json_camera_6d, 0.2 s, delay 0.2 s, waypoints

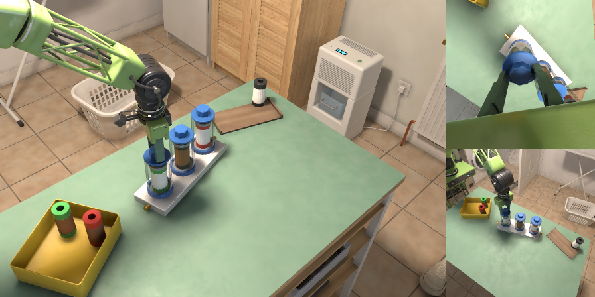R -178 12 1236, -1 72 69, -43 -63 65, 49. Base. Camera 1054, 3 -72 -69
{"arm": {"position": [-0.178, 0.012, 1.236], "rotation": [-0.903, 0.289, -0.317, -0.429, -0.632, 0.646], "gripper": 0.049}, "base": [0.000, 0.000, 0.000]}

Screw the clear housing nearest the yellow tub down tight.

{"arm": {"position": [-0.178, 0.011, 1.236], "rotation": [-0.458, 0.614, -0.643, -0.889, -0.326, 0.323], "gripper": 0.049}, "base": [0.000, 0.000, 0.000]}
